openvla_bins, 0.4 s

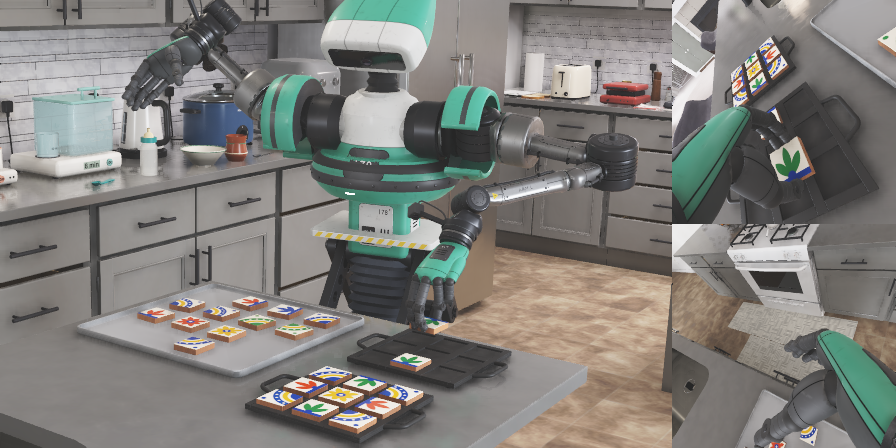R -349 -259 2117, -11 75 -65, -89 21 39, 96, tips 15 -12 123, 21 106 124, 4 106 125, -13 107 122, -28 104 102. L 161 166 1935, -3 98 20, 57 -15 81, 46, tips 15 -16 124, 24 -76 125, 6 -77 125, -10 -42 56, -22 -42 50. Base. Camera 632, 3 -98 -21

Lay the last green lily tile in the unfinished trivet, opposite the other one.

128 128 128 128 128 128 255 128 128 128 128 128 128 128 128 128 128 128 128 128 128 128 154 139 132 129 128 128 81 128 128 128 128 128 128 128 128 128 128 128 128 128 128 128 128 128 128
